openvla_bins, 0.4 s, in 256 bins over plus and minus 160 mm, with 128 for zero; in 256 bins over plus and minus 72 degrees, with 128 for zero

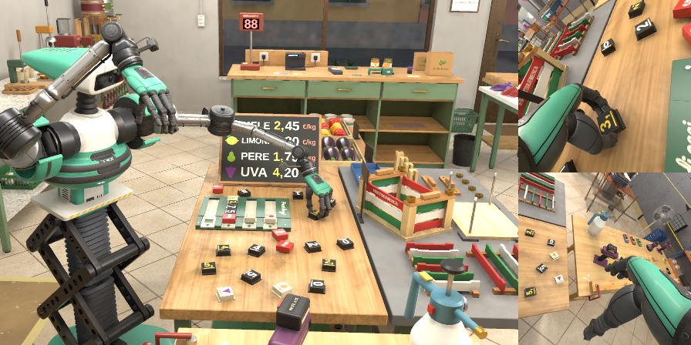R -246 -118 1209, -2 94 35, 82 22 -54, 96, tips 15 -12 123, 21 106 124, 4 106 125, -13 107 122, -28 104 102. L 203 143 1801, -1 94 34, -63 -27 73, 35, tips 15 -21 124, 23 -71 125, 7 -71 125, -10 -40 64, -21 -39 57. Base. Camera 775, 2 -94 -35

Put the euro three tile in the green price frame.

128 128 128 128 128 128 255 128 128 128 128 128 128 128 128 128 128 128 128 128 128 128 127 117 123 128 129 128 52 128 125 127 128 130 128 128 129 128 128 128 125 129 128 126 128 128 128
